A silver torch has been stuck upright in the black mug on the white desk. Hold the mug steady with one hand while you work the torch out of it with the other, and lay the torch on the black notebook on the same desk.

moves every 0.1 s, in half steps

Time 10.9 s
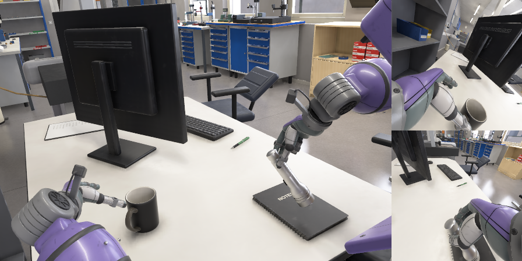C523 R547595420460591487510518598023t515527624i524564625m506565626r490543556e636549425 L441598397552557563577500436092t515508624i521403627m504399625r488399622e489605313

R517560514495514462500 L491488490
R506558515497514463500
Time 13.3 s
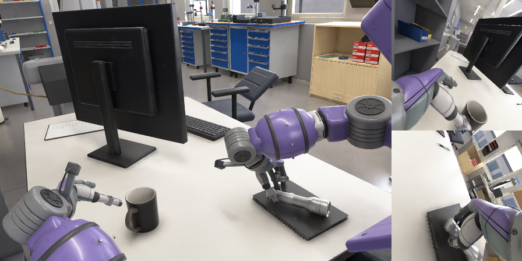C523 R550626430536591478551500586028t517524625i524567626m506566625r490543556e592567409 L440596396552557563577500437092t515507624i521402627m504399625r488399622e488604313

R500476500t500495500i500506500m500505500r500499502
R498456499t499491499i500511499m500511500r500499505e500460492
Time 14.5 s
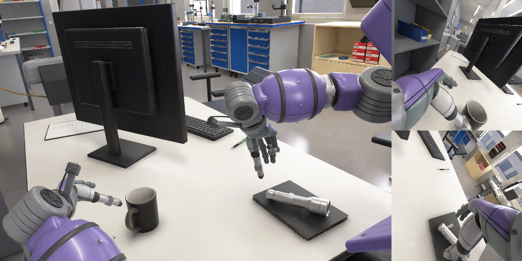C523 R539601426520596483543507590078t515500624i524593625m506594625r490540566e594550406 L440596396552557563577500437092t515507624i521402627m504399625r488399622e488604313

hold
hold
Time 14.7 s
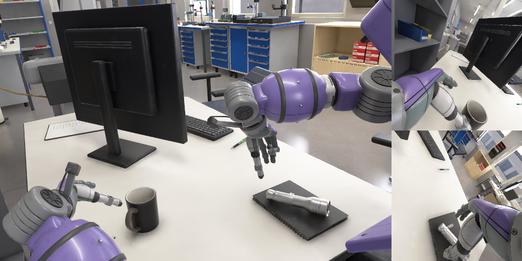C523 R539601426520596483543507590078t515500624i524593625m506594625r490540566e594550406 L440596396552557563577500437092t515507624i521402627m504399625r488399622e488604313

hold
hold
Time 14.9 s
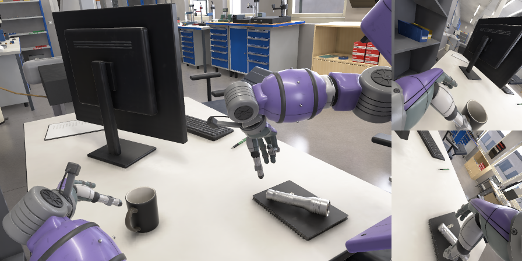C523 R539601426520596483543507590078t515500624i524593625m506594625r490540566e594551406 L440596396552557563577500437092t515507624i521402627m504399625r488399622e488604313

hold
hold
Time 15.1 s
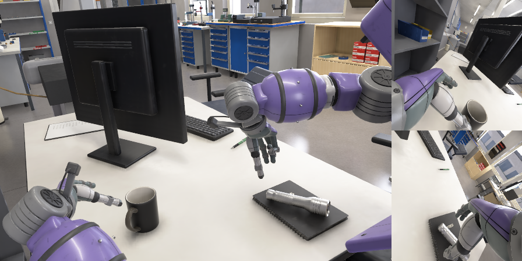C523 R539601426520596483543507590078t515500624i524593625m506594625r490540566e594551406 L440596396552557563577500437092t515507624i521402627m504399625r488399622e488604313

done
